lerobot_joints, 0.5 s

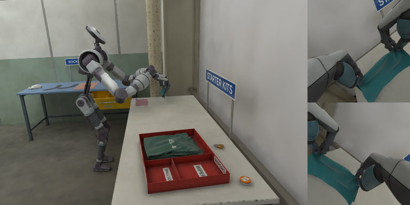R joints 59 26 -40 102 20 -75 34, 805 -74 968, 19 3 -98, 97 16 20, 0, tips 25 54 151, 30 72 155, 6 66 153. L joints 56 28 -36 104 20 -74 32, 801 113 968, 21 -4 -98, -97 14 -21, 0, tips 20 -48 154, 29 -65 155, 7 -62 154. Torso joints 509. Base. Camera 641 -2422 1539, 1 96 -29, 100 -2 -4
{"right_j1.pos": 58.7, "right_j2.pos": 25.7, "right_j3.pos": -39.6, "right_j4.pos": 102.5, "right_j5.pos": 19.7, "right_j6.pos": -74.9, "right_j7.pos": 34.0, "right_grip.pos": 0, "right_thumb_x.pos": 24.6, "right_thumb_y.pos": 53.8, "right_thumb_z.pos": 150.8, "right_index_x.pos": 30.3, "right_index_y.pos": 71.6, "right_index_z.pos": 154.7, "right_middle_x.pos": 6.0, "right_middle_y.pos": 66.3, "right_middle_z.pos": 152.7, "left_j1.pos": 55.7, "left_j2.pos": 28.0, "left_j3.pos": -35.5, "left_j4.pos": 104.3, "left_j5.pos": 20.4, "left_j6.pos": -73.7, "left_j7.pos": 32.5, "left_grip.pos": 0, "left_thumb_x.pos": 20.2, "left_thumb_y.pos": -47.7, "left_thumb_z.pos": 153.7, "left_index_x.pos": 29.0, "left_index_y.pos": -64.5, "left_index_z.pos": 155.1, "left_middle_x.pos": 6.6, "left_middle_y.pos": -62.4, "left_middle_z.pos": 154.4, "t1.pos": 509.4, "forward.pos": 0.0, "left.pos": 0.0, "turn_left.pos": 0.0}

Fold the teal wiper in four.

{"right_j1.pos": 58.7, "right_j2.pos": 25.4, "right_j3.pos": -39.7, "right_j4.pos": 101.2, "right_j5.pos": 20.5, "right_j6.pos": -75.0, "right_j7.pos": 33.6, "right_grip.pos": 0, "right_thumb_x.pos": 24.5, "right_thumb_y.pos": 73.0, "right_thumb_z.pos": 142.4, "right_index_x.pos": 29.2, "right_index_y.pos": 53.3, "right_index_z.pos": 147.6, "right_middle_x.pos": 6.4, "right_middle_y.pos": 61.5, "right_middle_z.pos": 150.3, "left_j1.pos": 56.1, "left_j2.pos": 27.5, "left_j3.pos": -35.9, "left_j4.pos": 102.5, "left_j5.pos": 21.2, "left_j6.pos": -74.2, "left_j7.pos": 31.9, "left_grip.pos": 0, "left_thumb_x.pos": 25.2, "left_thumb_y.pos": -78.6, "left_thumb_z.pos": 141.0, "left_index_x.pos": 28.7, "left_index_y.pos": -44.3, "left_index_z.pos": 146.2, "left_middle_x.pos": 6.8, "left_middle_y.pos": -52.6, "left_middle_z.pos": 149.2, "t1.pos": 509.4, "forward.pos": 0.0, "left.pos": 0.0, "turn_left.pos": 0.0}
